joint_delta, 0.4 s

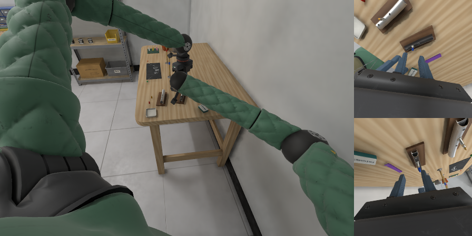R joints 70 -8 -82 83 28 -79 72, 756 430 99, 64 27 -72, -33 94 6, 42. L joints -55 128 35 96 110 -63 -76, 798 468 133, 0 0 -100, 96 -27 0, 30. Torso joints 638. Camera 133 55 600, 59 40 -70, 56 -83 0

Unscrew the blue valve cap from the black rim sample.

R510485482475508515457500 L500500500500499501504500
